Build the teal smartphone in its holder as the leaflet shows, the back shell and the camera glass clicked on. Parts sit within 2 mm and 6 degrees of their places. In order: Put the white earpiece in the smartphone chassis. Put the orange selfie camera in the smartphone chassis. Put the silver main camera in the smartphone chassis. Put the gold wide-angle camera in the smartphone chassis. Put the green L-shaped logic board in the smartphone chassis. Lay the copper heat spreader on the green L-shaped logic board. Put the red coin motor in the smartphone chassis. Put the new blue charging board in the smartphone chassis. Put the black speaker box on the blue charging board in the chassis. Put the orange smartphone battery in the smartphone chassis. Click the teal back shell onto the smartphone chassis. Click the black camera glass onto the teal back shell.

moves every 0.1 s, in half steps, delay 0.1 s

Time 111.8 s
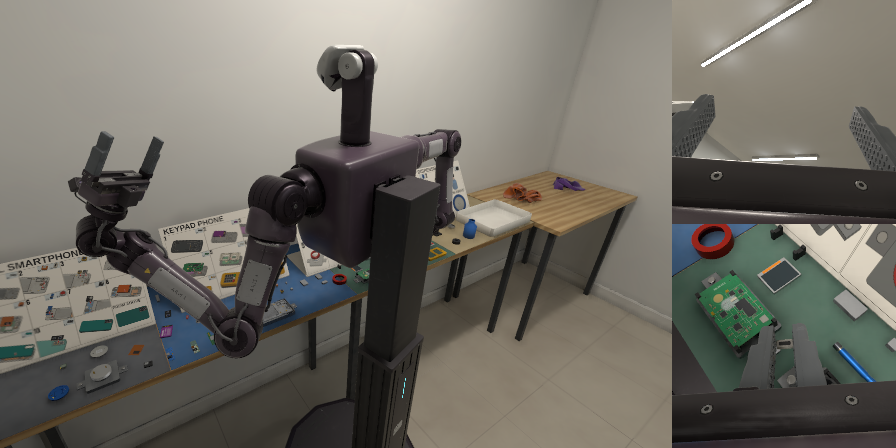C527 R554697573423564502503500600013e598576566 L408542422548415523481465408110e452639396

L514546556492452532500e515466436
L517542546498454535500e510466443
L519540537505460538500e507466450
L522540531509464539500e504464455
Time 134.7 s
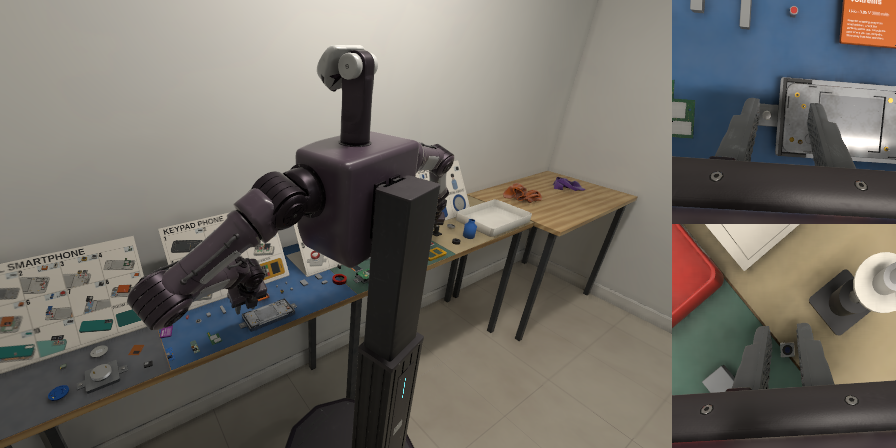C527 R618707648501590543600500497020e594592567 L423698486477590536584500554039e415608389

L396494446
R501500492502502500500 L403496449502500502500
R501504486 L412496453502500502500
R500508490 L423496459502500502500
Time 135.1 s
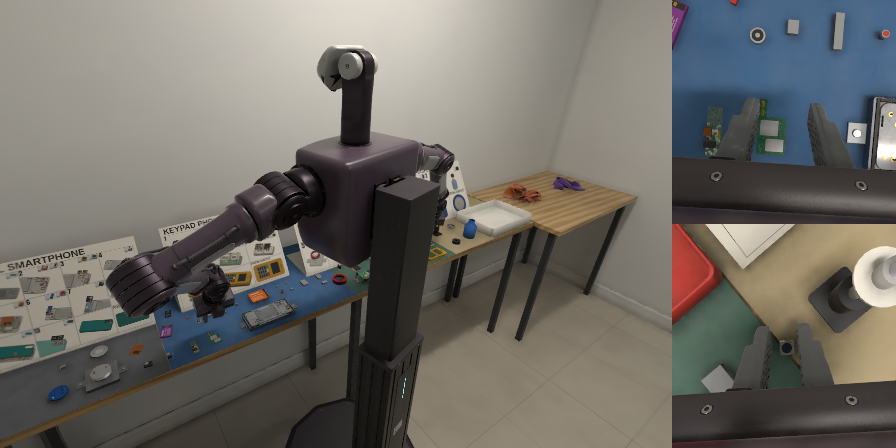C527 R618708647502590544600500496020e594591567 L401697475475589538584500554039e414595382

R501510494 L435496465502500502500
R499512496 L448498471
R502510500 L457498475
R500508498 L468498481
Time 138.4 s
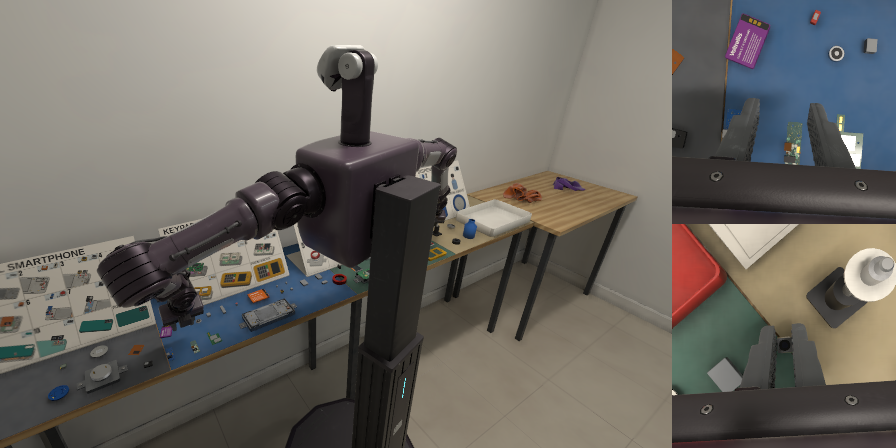C527 R617702646502590544600500496012e596581567 L386697468475588539584500554039e415589380

R425484435500494500500
R409492425500492500500
R402498418500492502500e506458491
R399500415500492502500
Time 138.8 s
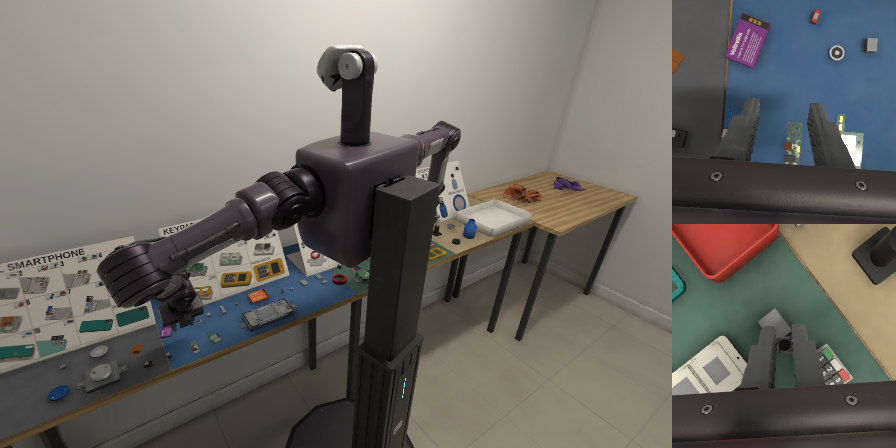C527 R600699632500590544600499501012e597568566 L386697467475589539584500554039e415589380

R397500415500490500500
R401500415498488500500
R399498415498488502500
R399498415500488500500
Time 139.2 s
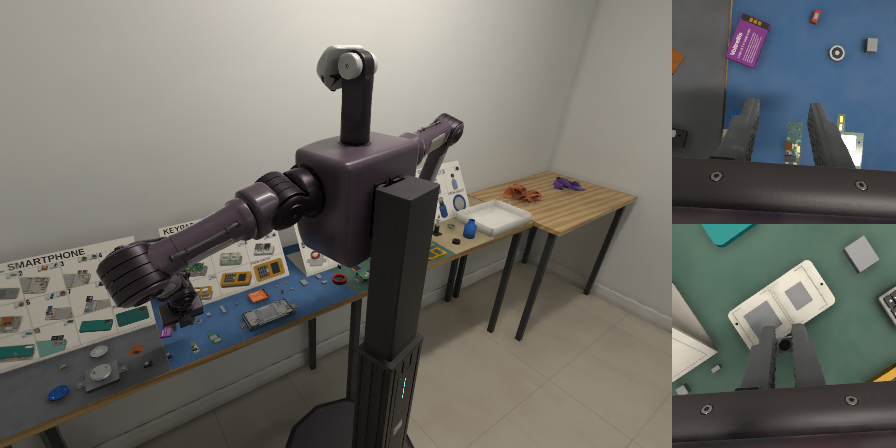C527 R577699613496590544600500509012e597564566 L386697467475588539584500554039e415589380

R399500415500488500500
R401500417500488500500
R401500417500486500500
R399500417500486502500
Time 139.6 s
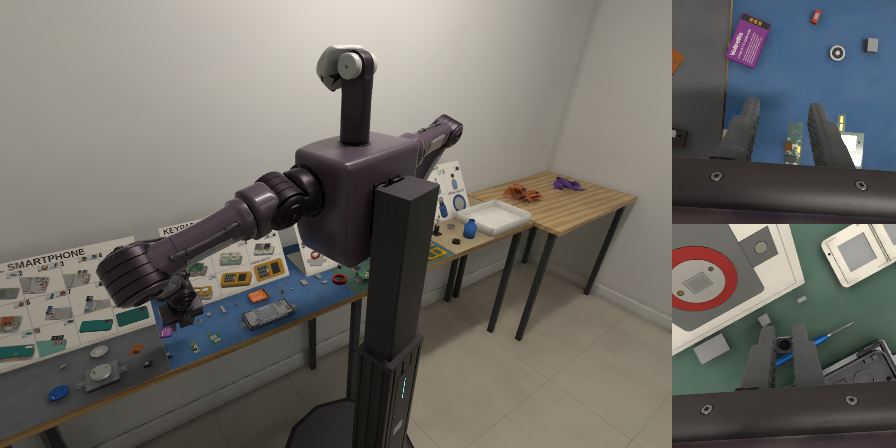C527 R555699594492590543598499518012e597569567 L386697467475588539584500554039e415589380

R399500415498488502500
R399500415498488500500
R401498417500486500500
R401498417500486500500
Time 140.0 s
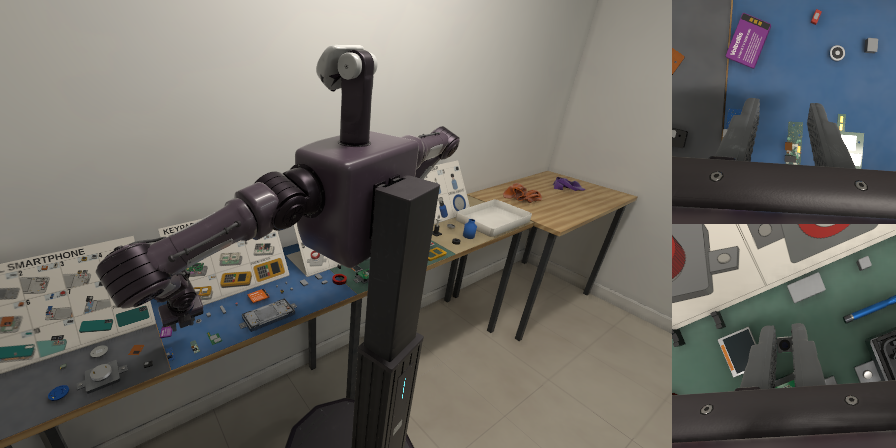C527 R532699576488590542596500528012e595583568 L386697467475588539584500554039e415589380

R399500417500486500500
R399500415500486502500
R401500417500488502500
R403500416500488500500
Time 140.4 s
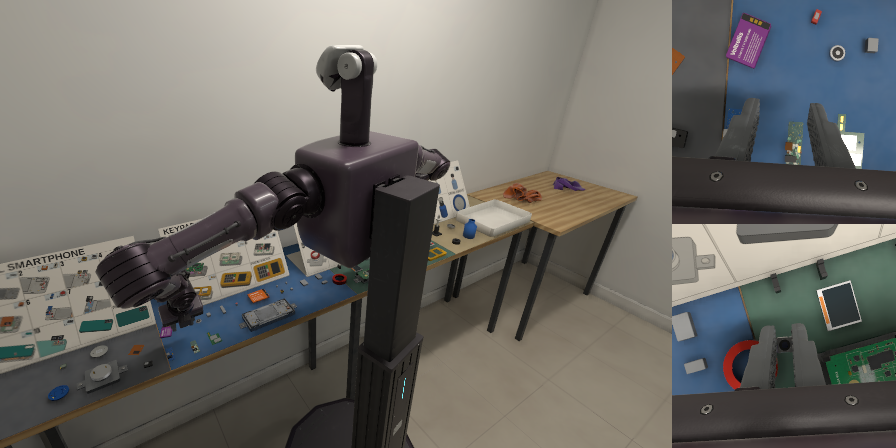C527 R509699557483590540592500538012e587605566 L386697467475588539584500554039e415589380

R401498417500488500500
R401498415500488500500
R401500415500490500500
R401500417500490502500
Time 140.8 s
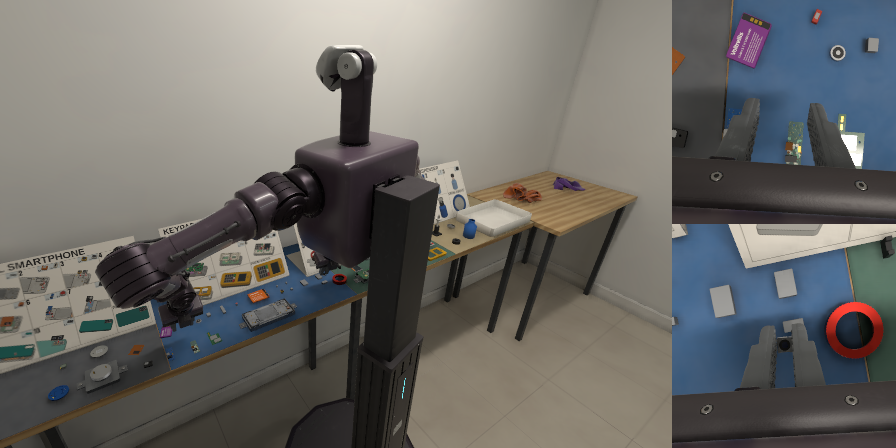C527 R487699539480590539589500546012e569625562 L386697467475588539584500554039e415589380

R408500419500490502500
R413498426500492500500
R425498435498494500500
R437500443498496500500
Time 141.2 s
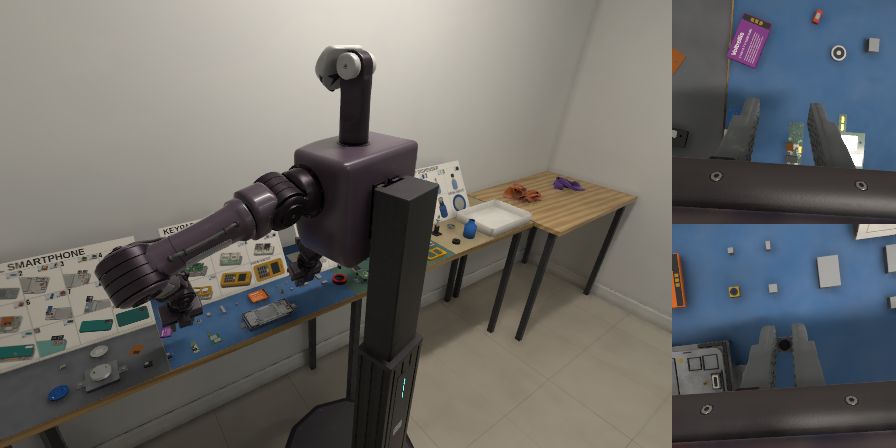C527 R466699522477590538585500552012e549637553 L385697467475588539584500554039e415589380

R449508455498496502500 L504498499500500502500
R461516466
R481524483500498500500 L502498502
R495524493
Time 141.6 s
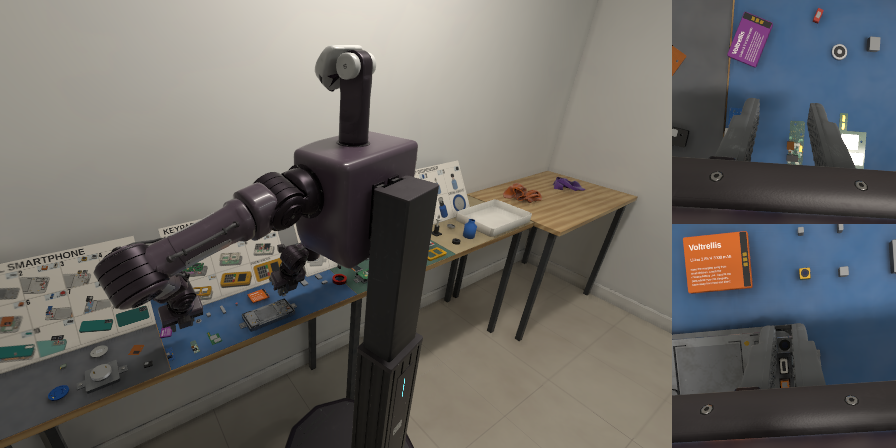C527 R455701513476590537584500554012e539640547 L386697467474588539584500554039e415589380

R502516498
hold
hold
hold
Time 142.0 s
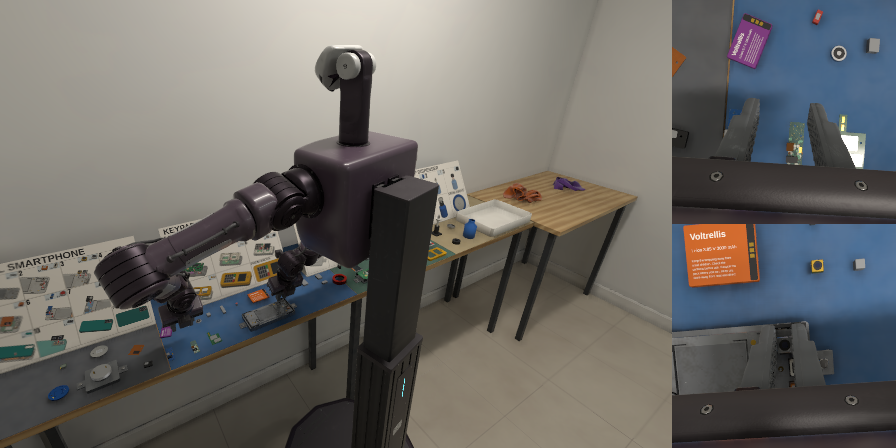C527 R455704512476590537584500554012e538640547 L386697467474588539584500554039e415589380

hold
R502498502
R505500503
hold
R504500501
hold
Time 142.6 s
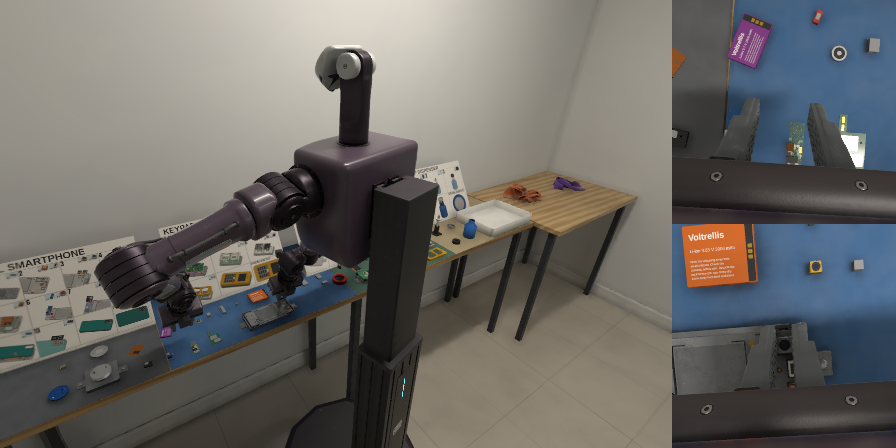C527 R455705513476590537584500554012e539640547 L386697467474588539584500554039e415589380

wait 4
R504500499
R506502497
R504504497500500502500
R502506500
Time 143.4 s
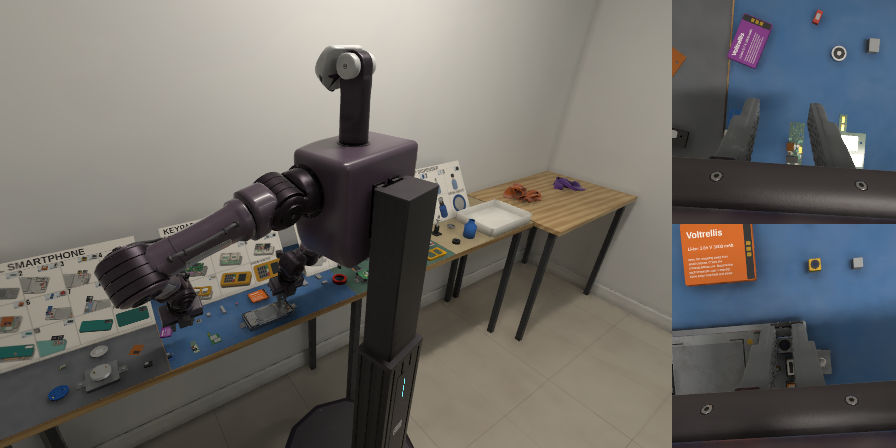C527 R455705512476590537584500554012e538640548 L386697467474588539584500554039e415589380

R502508500
R504508499
R504506499
R502504502
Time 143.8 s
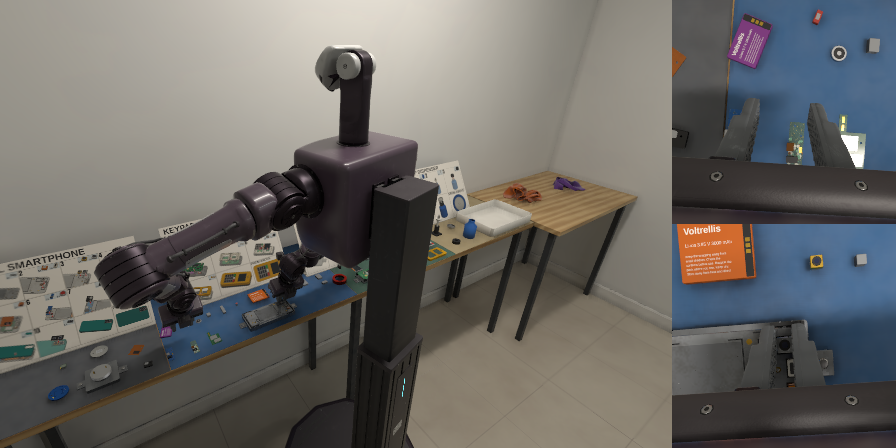C527 R455707512476590537584500554012e538639548 L385697467474588539584500554039e415589380

R502502500
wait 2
R502498500
R502496500
hold
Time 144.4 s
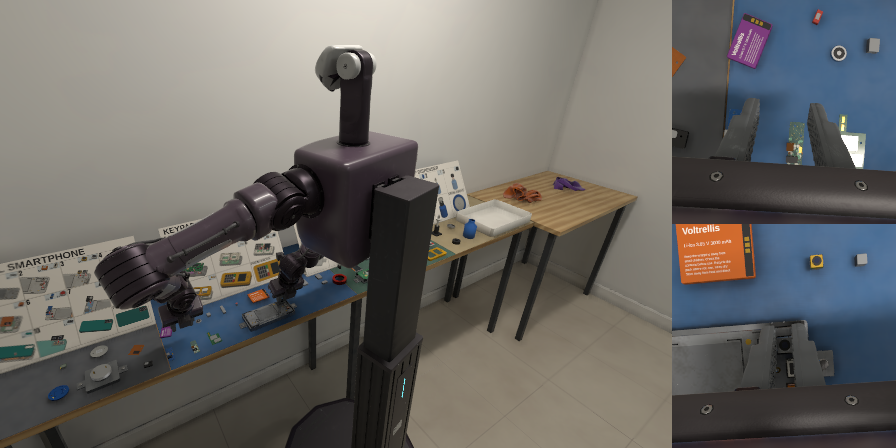C527 R455707512476590537584500554012e538640548 L385697467474588539584500554039e415589380

R504496499
hold
hold
R502500502
hold
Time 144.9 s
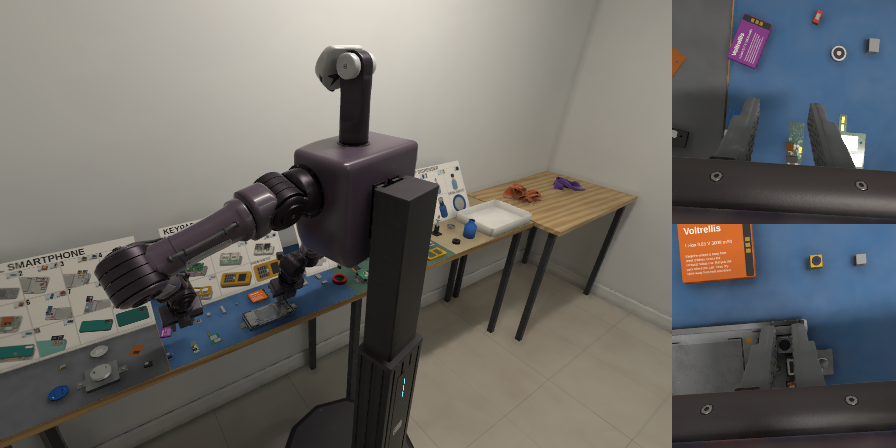C527 R455707512476590537584500554012e538639548 L385697467474588539584500554039e415589380

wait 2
R502500500
R502502500
hold
R502500500
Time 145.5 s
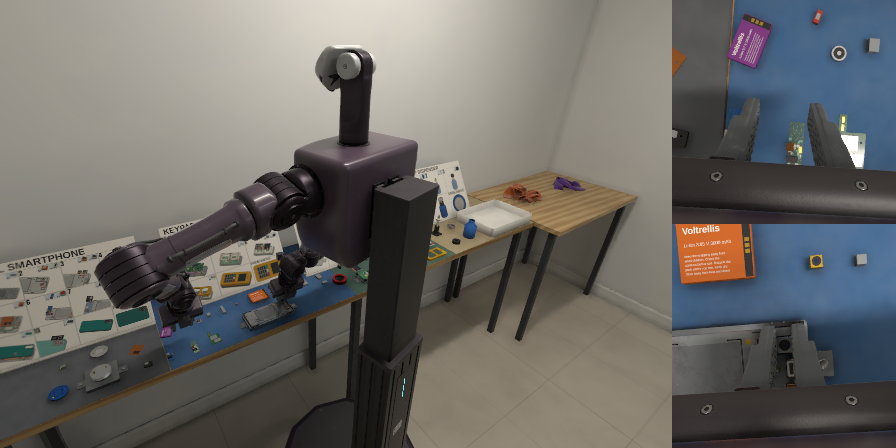C527 R455707512476590537584500554012e538639548 L386697467474588539584500554039e415589380

R502500500
R502502500
hold
hold
R502502500500500498504
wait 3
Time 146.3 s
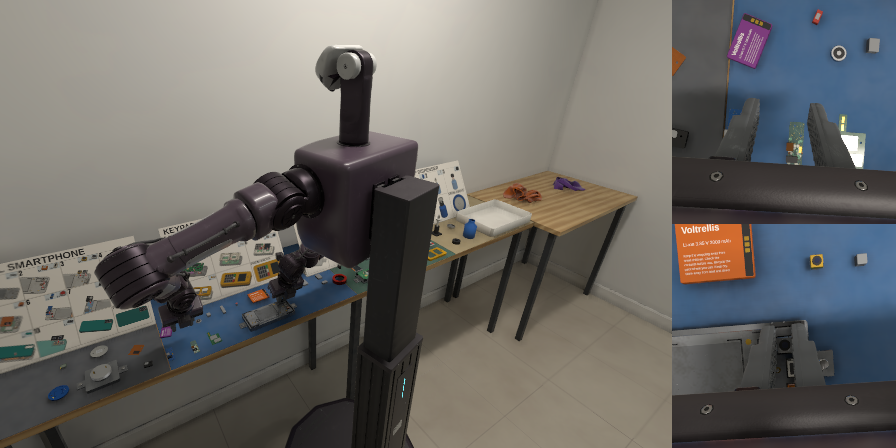C527 R455707512477590537584500554013e538640547 L386697467474588539584500554039e415589380

hold
hold
R502492500500498502500
R502478500
R502468502500488500505
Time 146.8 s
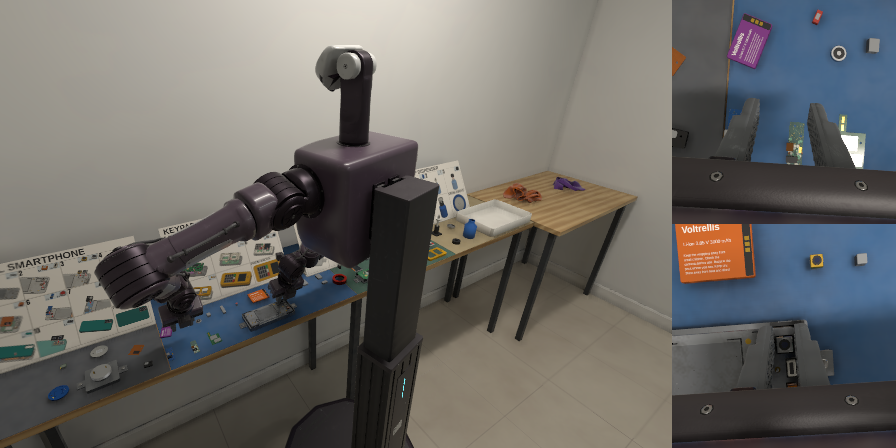C527 R455706512476590537583500555016e538640548 L385697467474588539584500554039e415589380

R503470504500472498500
R500476510500458500500
R495484519498448500500
R495490525498442498497
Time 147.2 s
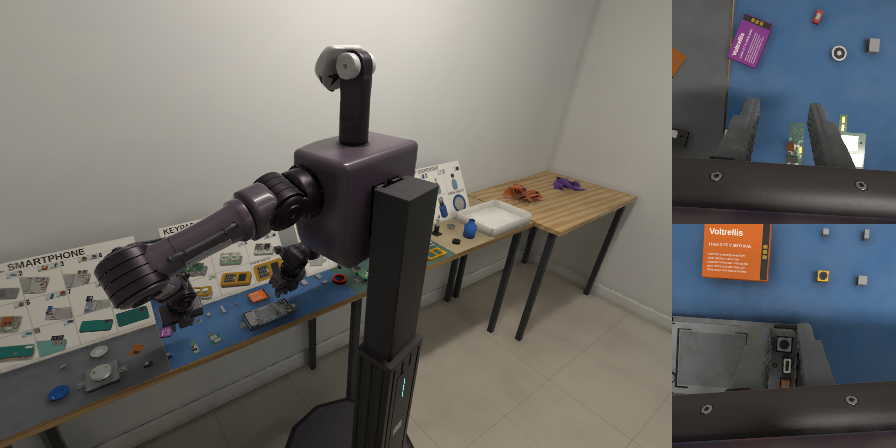C527 R455700514468590530568500574021e544637553 L386697467474588539584500554039e415589380

R496496525500438498500e542486519
R498498525500436500500e533482522
R498498523498436500507e518478529
R498498523498436498500
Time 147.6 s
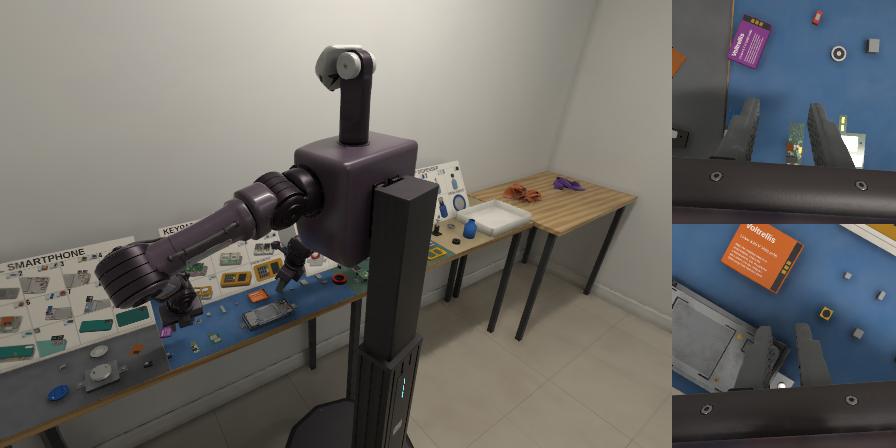C527 R453699519459590511526500597018e552633558 L386697467474588539584500554039e415589380

R500500522500438498500
R500502524500442498500
R500502522500446498500
R500502520500452498500
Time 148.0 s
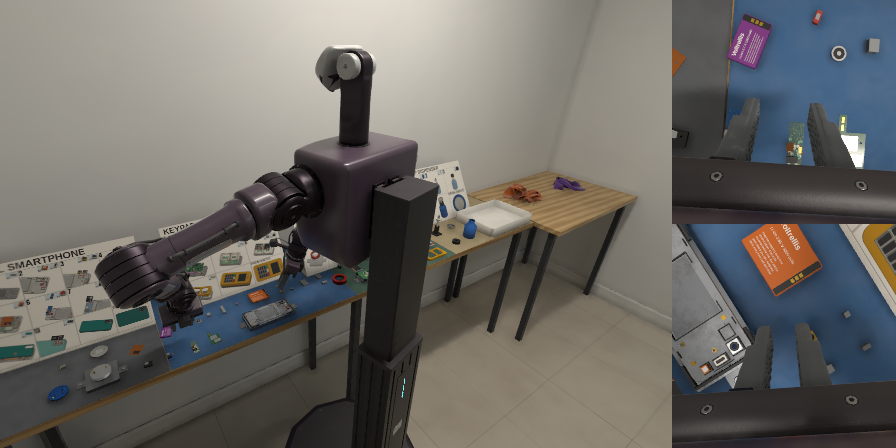C527 R453700525460591492479500598018e550627565 L385697467474588539584500554039e415589380

R501504518500458500500
R501508516500464500500
R503512514500472500500
R501514508500482500500
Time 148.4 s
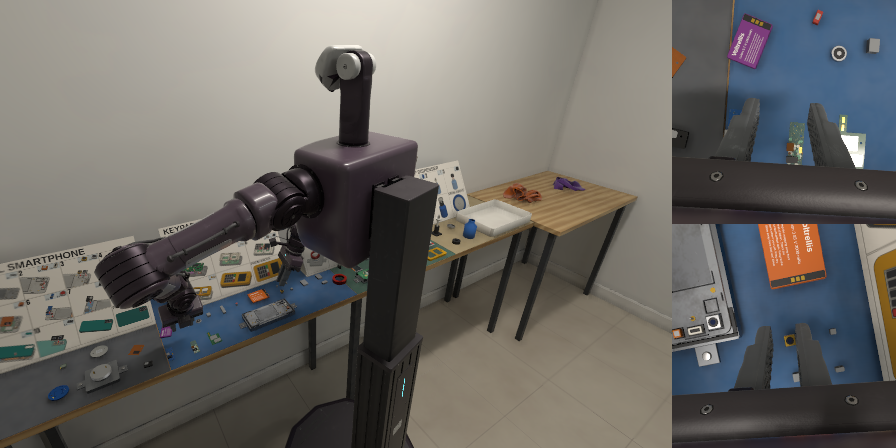C527 R452701528464591480451500587018e547624568 L385697467474588539584500554039e415589380

R503518504500490500500
R502514500
hold
hold
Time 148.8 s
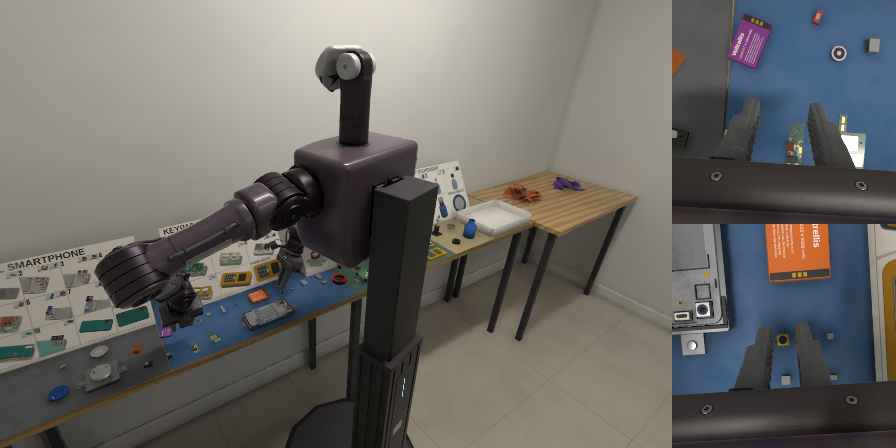C527 R452704529466591477445500583018e546624568 L385697467474588539584500554039e415589380

hold
R502508498500502500500
R501516496
R503518495
R504518499
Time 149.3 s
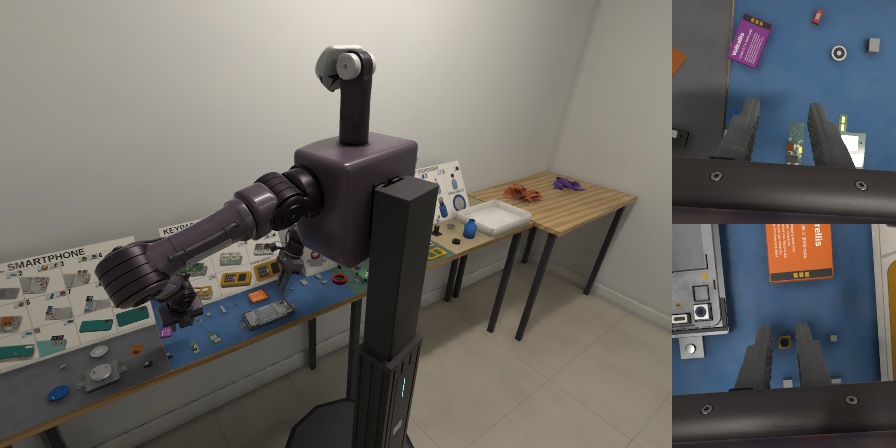C527 R452707528466591478445500584018e546625567 L385697467474588539584500554039e415589380

R502512500
R502506500
R502502502
hold
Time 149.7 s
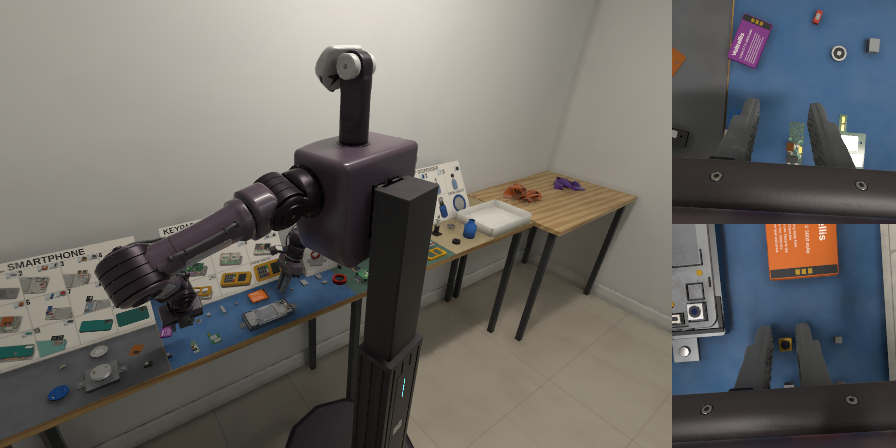C527 R452709528466591478445500584018e546626566 L385697467474588539584500554039e415589380

hold
R502500500500502500497
hold
R502498500500500500500
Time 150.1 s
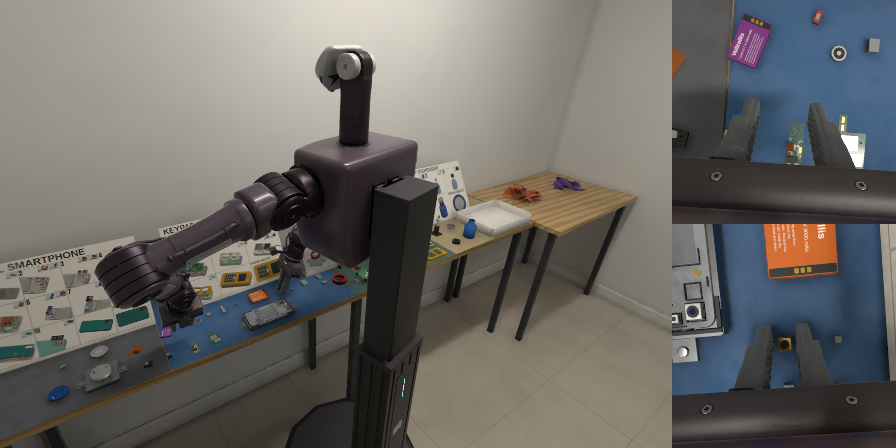C527 R452710528466591478446500584018e546626566 L385697467474588539584500554039e415589380

hold
R502498500500500500497
hold
R502500500500500500497
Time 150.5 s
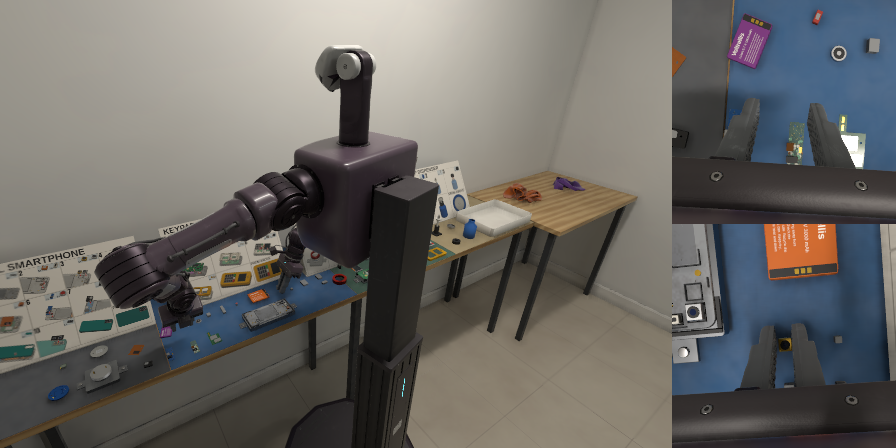C527 R452710528466591478446500584012e546626566 L385697467474588539584500554039e415589380

hold
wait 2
R502492502
R502478502
R503464495
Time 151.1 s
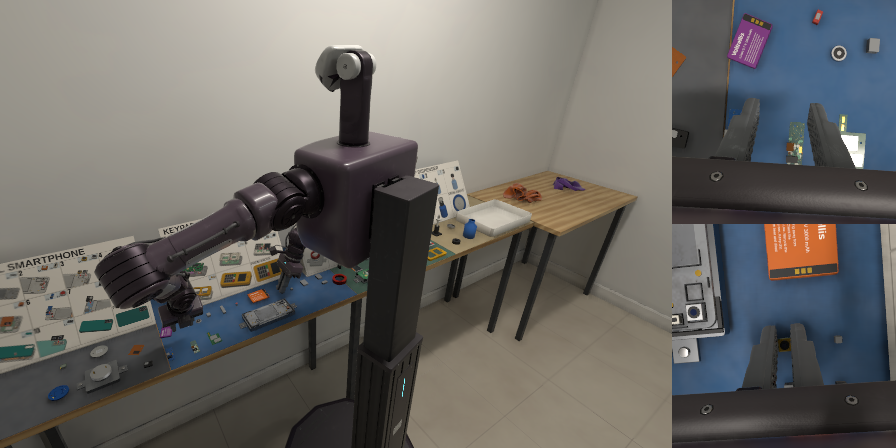C527 R452708528466591478446500584011e546625567 L385697467474588539584500554039e415589380

R503454483
R501458463
R499476439
R499492427
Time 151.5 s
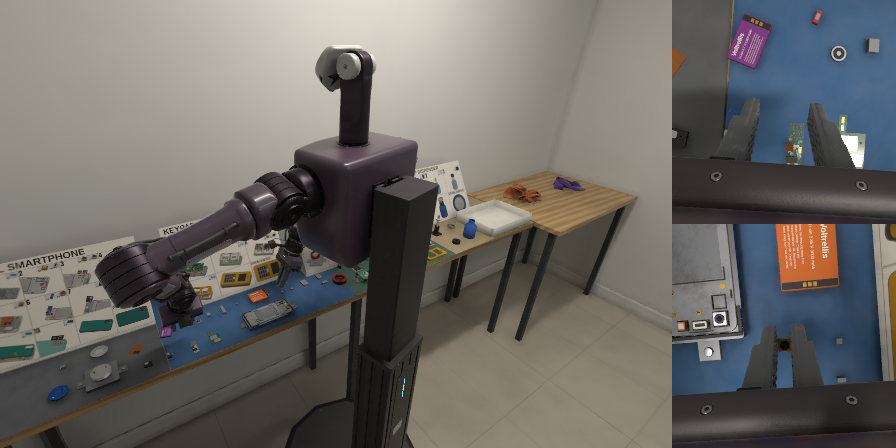C527 R452700523466591478446500584011e544625567 L386697467474588539584500554039e415589380

R501502431500498500500
R500510445e487522476
R502520465
R503522481
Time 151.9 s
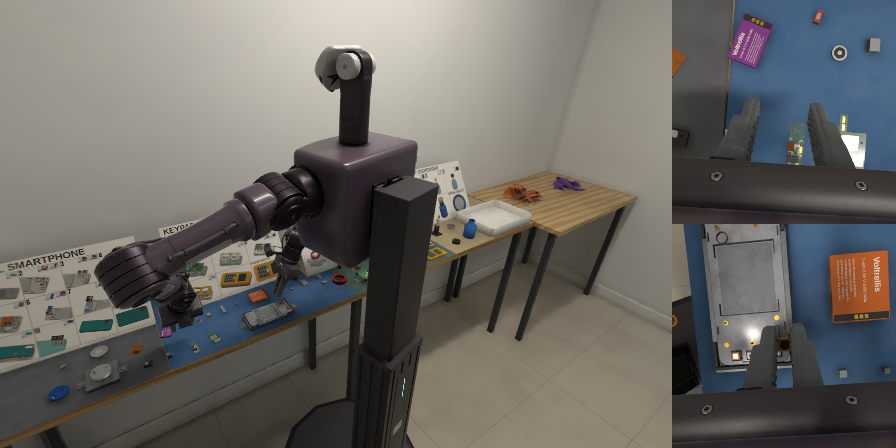C527 R451701509466591478445500584011e541630562 L385697467474588539584500554039e415589380

R503520493
R502512500
hold
hold
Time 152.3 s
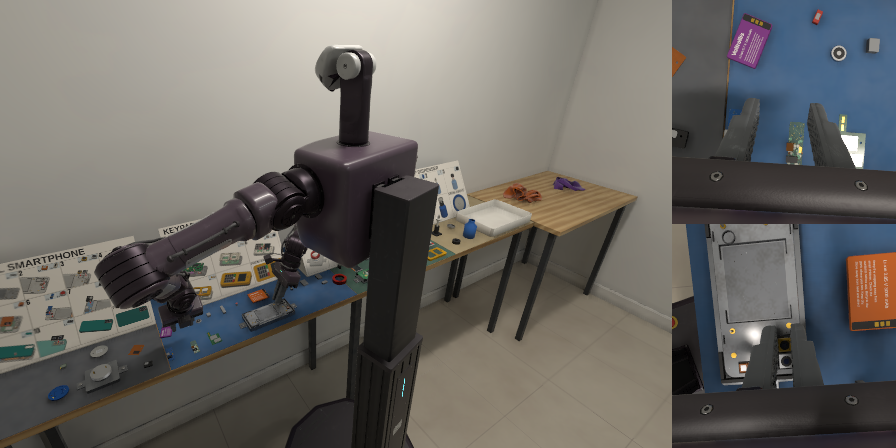C527 R451705507466591478445500584011e541630561 L386697467474588539584500554039e415589380

R504504499
R504510499500502502500
R502510500
R502506502
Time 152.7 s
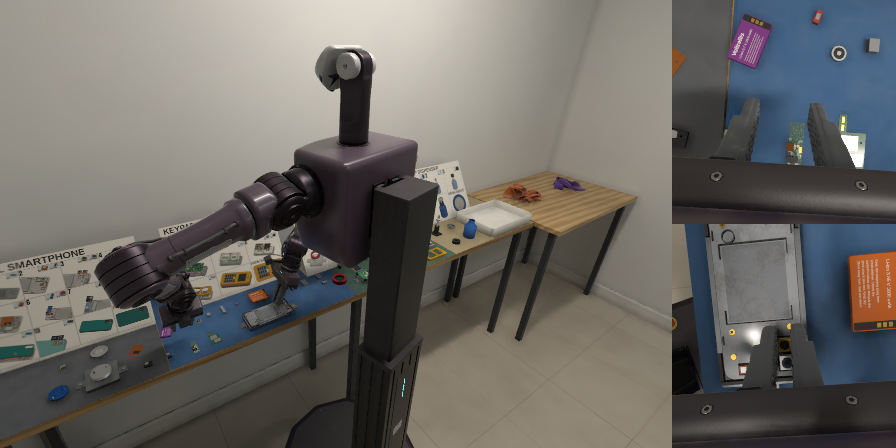C527 R452707507466591478446500584011e541631561 L385697467474588539584500554039e415589380

R502504500
R502504500
hold
hold
R502502500500500500495
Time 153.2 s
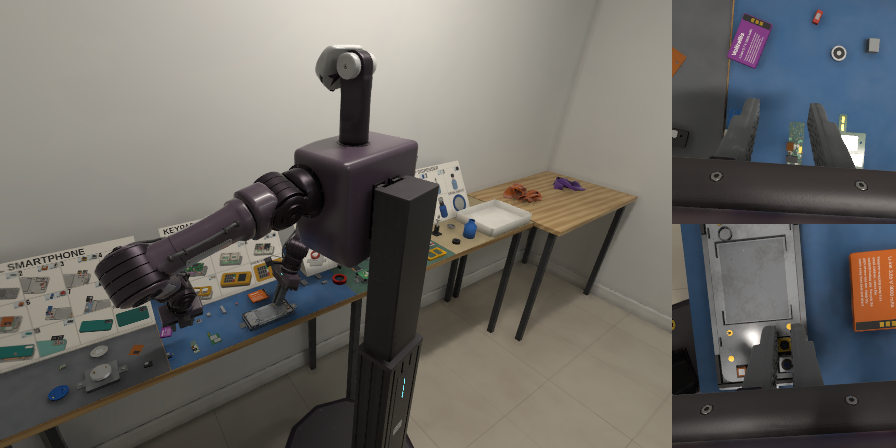C527 R451707507465591478446500584011e541631561 L386697467474588539584500554039e415589380

R502504500500500500504
hold
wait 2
R502500498 L504498501
R502486500 L519500503
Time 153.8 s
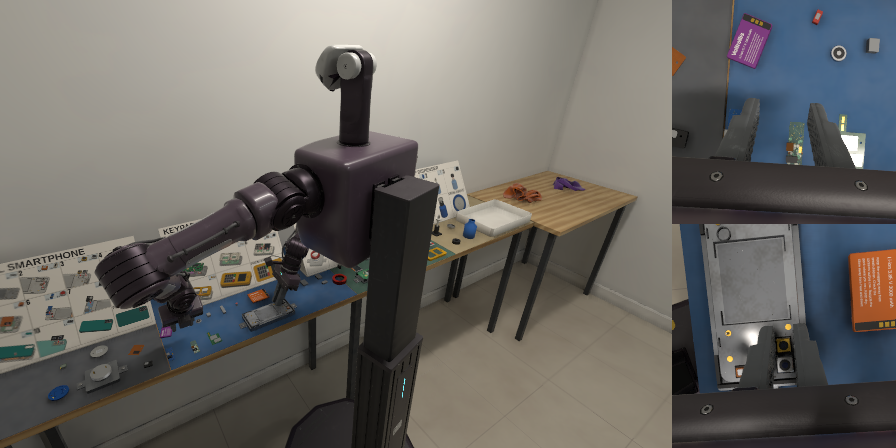C527 R451707507465591478446500584014e541631561 L386697467474588539584500554039e415589380

R504470501500502500540 L536502506
R519462517500504500540 L555504510
R537464534500508500534 L570506514
R555474557498514500500 L572512515
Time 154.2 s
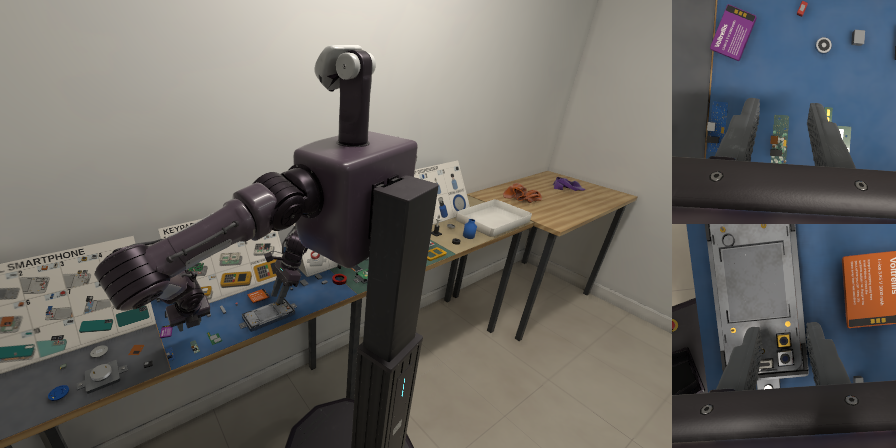C527 R454701510465591479448500585050e546628564 L394698469474588539584500554039e415591380

R573488574498518500500 L566516514
R582494582500522502500 L548526509
R583494584500524502500 L525532505
R578496579500520502500 L510530500
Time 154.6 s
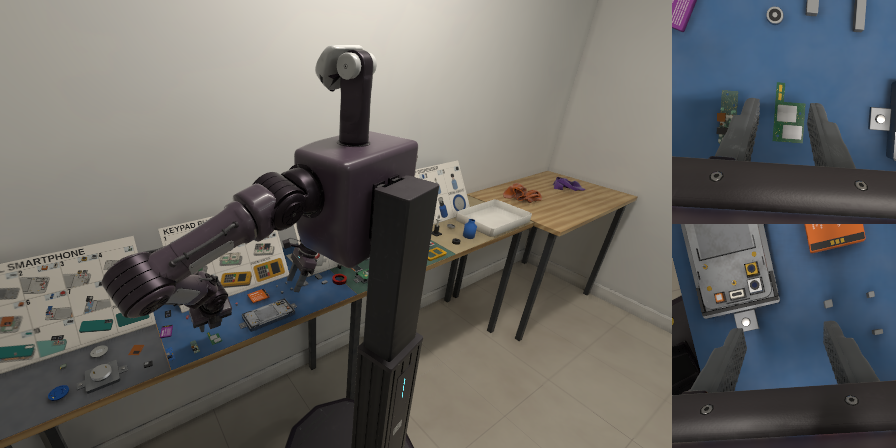C527 R470698526462591484462500592063e567617570 L406703472474588539584500554039e416597381

R568496573500518502500 L504522499
R560496562500516500500
R552496551500512500500 L502502500
R544498543500508500500
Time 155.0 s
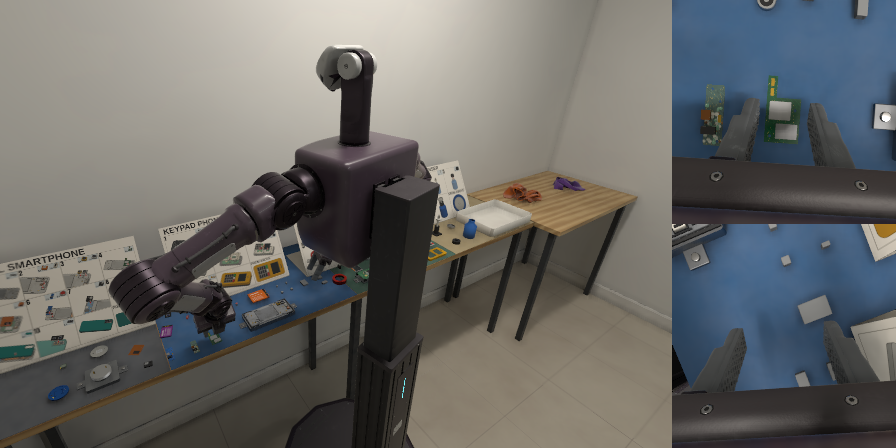C527 R484697542459591489474500597063e581604571 L407707472474588539584500554039e416599382

R535498534500506500500
R525498526
R517498517
hold
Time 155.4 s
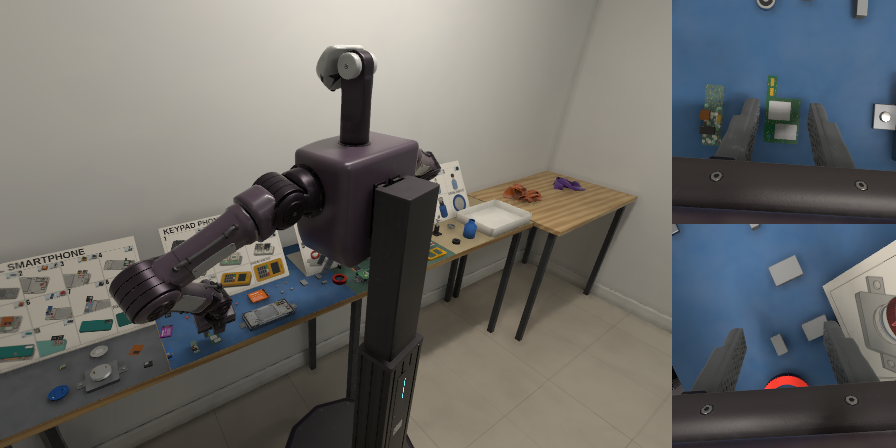C527 R491697549459591491478500597063e585598571 L407707472474588539584500554039e416599382

R504500501
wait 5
L502498500
hold
hold
L502508498
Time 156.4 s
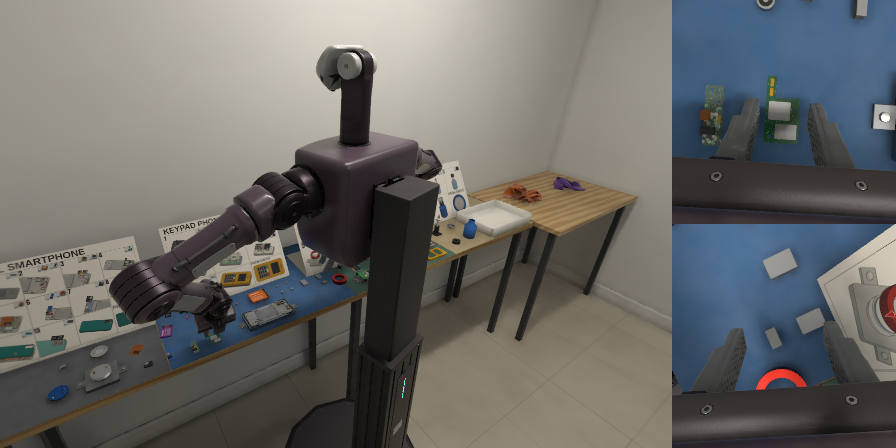C527 R491697549459591491478500597063e585598571 L407707472474588539584500554039e416599382

L502520498
L502520498
L502516500
L502512500
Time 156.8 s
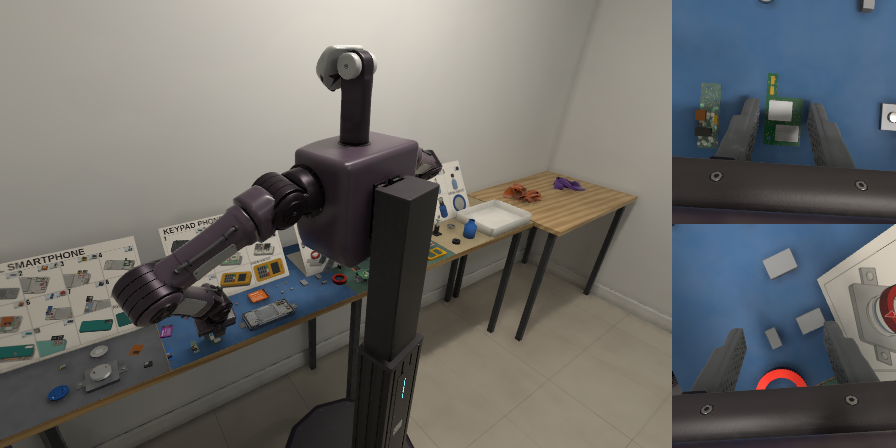C527 R491697549459591491478500597063e585598571 L407711472474588539584500554039e417602383

L502506498500500500497
L502502498
hold
hold
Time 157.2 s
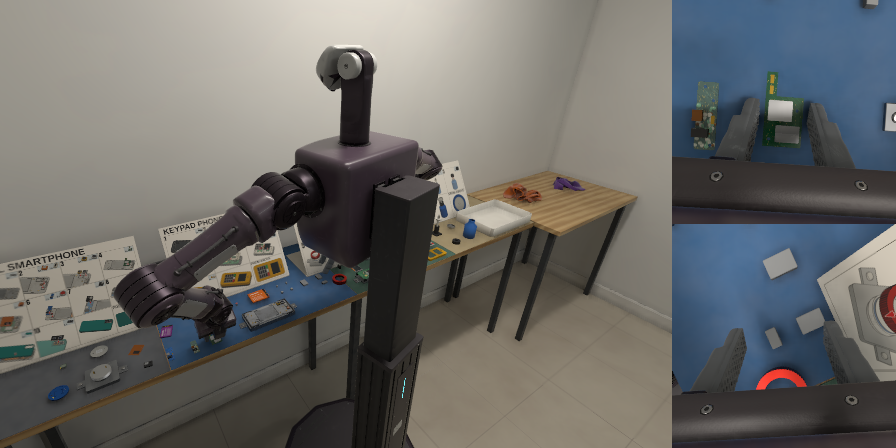C527 R491697549459591491478500597063e585598571 L407712472474588540584500554039e417602383

hold
L502500498500500500497
hold
L500500498500500500497
